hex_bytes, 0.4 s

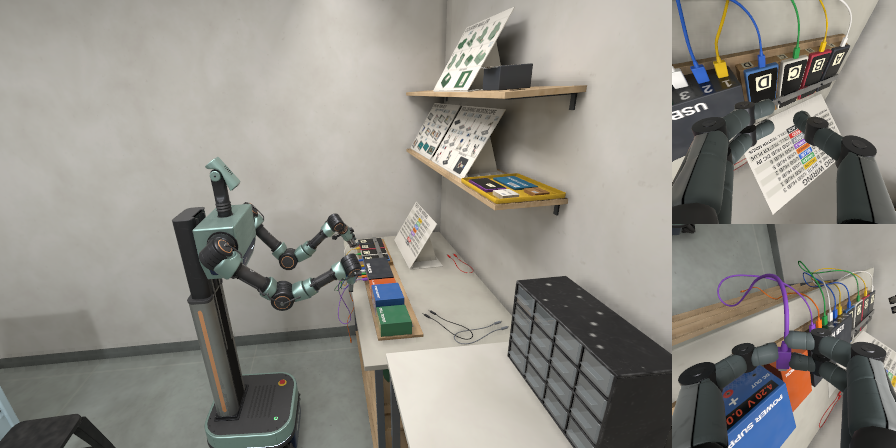R 7 834 1435, -2 73 69, 10 -68 73, 5, tips 0 -13 129, 12 9 130, -12 11 131. L 45 785 1785, 40 72 57, -11 -58 81, 18, tips 0 18 145, 12 -17 146, -12 -17 147. Base. Camera 1800, -3 35 93, 100 8 0

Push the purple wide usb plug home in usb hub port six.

7FA7F17F6800800800FFF8008008008008008008008008007F77F27F6800800800DB58008008008008008008008008007A88D58A1
